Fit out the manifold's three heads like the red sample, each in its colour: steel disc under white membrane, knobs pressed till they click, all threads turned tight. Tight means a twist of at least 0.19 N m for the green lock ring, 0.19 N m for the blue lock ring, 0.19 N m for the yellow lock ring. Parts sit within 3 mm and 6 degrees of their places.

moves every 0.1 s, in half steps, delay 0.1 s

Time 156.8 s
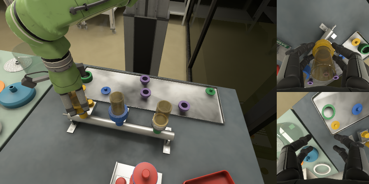C549 R425592367500600500576500435060t519463646i518538646m482538646r482462646e453549436 L457593319501600501457500590044t519530646i518471646m482471647r482530646e507517377

L504500503500486500500t500501500i500498500m500498500r500501500
L504500503500464500500t500502500i500497500m500497500r500502500
L504498503500440500500t500504500i500495500m500494500r500504500
L502496502500414500500t500505500i500495500r500505500
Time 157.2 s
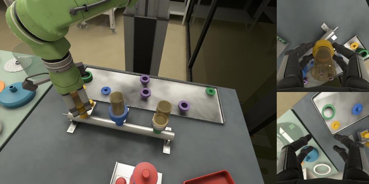C549 R425592367500600500576500435060t519463646i518538646m482538646r482462646e453549436 L457593319501600501441500581049t519533646i518468646m482469647r482532647e507517377

L504498503500396500500t500503500i500497500
L504498503498388500500t500501500r500502500
L505500505498386500500
L504496503498388502500
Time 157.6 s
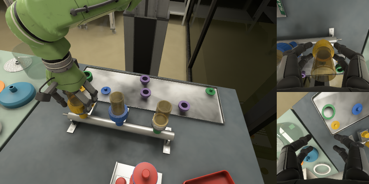C549 R425592367500600500576500435060t519463646i518538646m482538646r482462646e453549436 L457593319500600501402500520056t519536646i518464646m482464647r482536646e507520377

L504498503500388502500
L504498503500386500500
L504498503500386500500
L503500505500386500500
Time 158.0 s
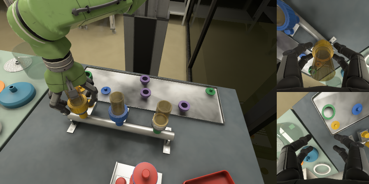C549 R425592367500600500576500435060t519463646i518538646m482538646r482462646e453549436 L457593319500600500425500434056t519536646i518464646m482464647r482536646e508524378

L504498503500386500500
L504496503500388500500
L504498503500388500500
L504498503500386500500
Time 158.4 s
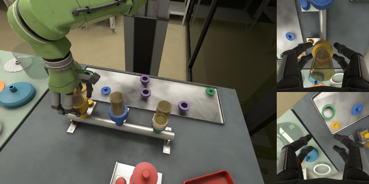C549 R425592367500600500576500435060t519463646i518538646m482538646r482462646e453549436 L457593319500600500486500401056t519536646i518464646m482464647r482536646e508525378

L502498502500386500500
L504498503500386500500
L504498503500386500500
L504498503500386500500
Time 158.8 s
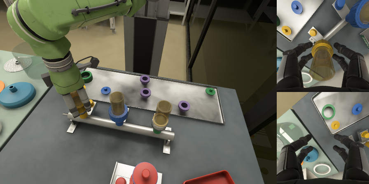C549 R425592367500600500576500435060t519463646i518538646m482538646r482462646e453549436 L457593319500600500563500422056t519536646i518464646m482464647r482536646e508525378

L504496503498386500500
L503498505498388500500
L504498503500392502500
L504498503500410502500
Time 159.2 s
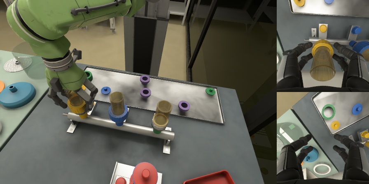C549 R425592367500600500576500435060t519463646i518538646m482538646r482462646e453549436 L457593319501600499600499492056t519536646i518464646m482464647r482536646e508526378

L504498503500432500500
L504498503500464500500
L504496501500488500500
hold
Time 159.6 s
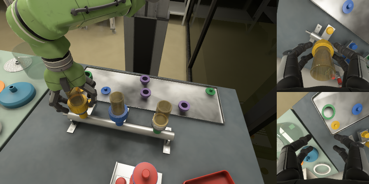C549 R425592367500600500576500435060t519463646i518538646m482538646r482462646e453549436 L457593319501600500594500533056t519536646i518464646m482464647r482536646e508526378

L504498503
Lt500497500i500503500m500503500r500497500
Lt500495500i500505500m500505500r500495500
L504496503500504500500
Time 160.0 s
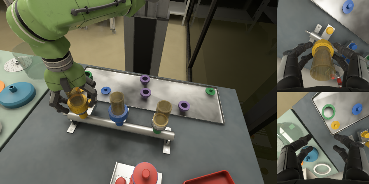C549 R425592367500600500576500435060t519463646i518538646m482538646r482462646e453549436 L457593319501600500594499533054t519535646i518465646m482465647r482535646e508526378

L504498503500508500500t500495500i500505500m500505500r500495500
L504498503500518500500t500496500i500501500m500505500r500495500
L504498503500540502500t499500500i500499500m500501500r500495500
L504498503500564502500t500499500i500502500m500502500r500499500
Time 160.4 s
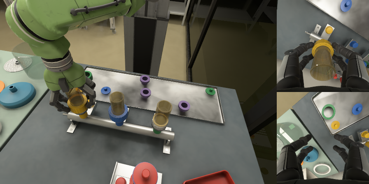C549 R425592367500600500576500435060t519463646i518538646m482538646r482462646e453549436 L457593319500600500598500518047t519531647i518468647m482469647r482530647e508526378

L504498503500590500500t500495499i500509498m500508498r500493498
L504498503500608500500t500489497i500516496m500515496r500487496
L504498503500616500500t500488497i500519495m500519495r500483495
L504498503500618500500r500484496
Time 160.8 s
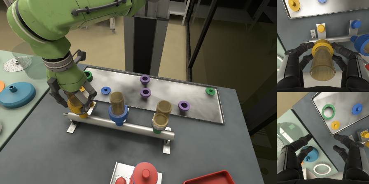C549 R425592367500600500576500435060t519463646i518538646m482538646r482462646e453549436 L457594319500600500591500458044t519530646i518469646m482470646r482529646e508526378

L503496505500618500500
L505496503500618500500m500517496
L505498503500618500500i500517496
L505498503500620500500
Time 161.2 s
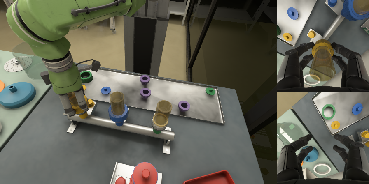C549 R424592367500600500576500435060t519463646i518538646m482538646r482462646e453549436 L457594319500600500528500404044t519530646i518470646m482471646r482528646e508525378

L505496503500620502500
L506496501500618502500
L506496501500618500500
L506498501500618500500
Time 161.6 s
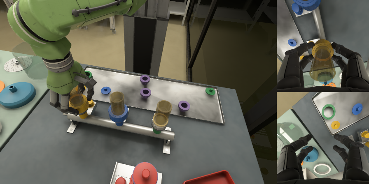C549 R424592367500600500576500435060t519463646i518538646m482538646r482462646e453549436 L457594319499600500446500416044t519530646i518470646m482471646r482529646e508524378

L506498501500618500500
L506496501500618500500
L506496501500618500500
L504496499500618500500
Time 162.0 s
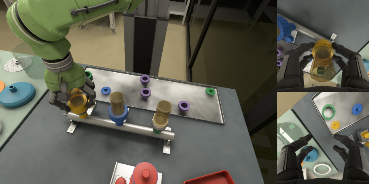C549 R425592367500600500576500435060t519463646i518538646m482538646r482462646e453549436 L457594320500600501401500485044t519530646i518470646m482471646r482529646e508521377

L504496499500618502500
L504496501500618502500e500492498
L504496501498618500500
L504496501498614500500
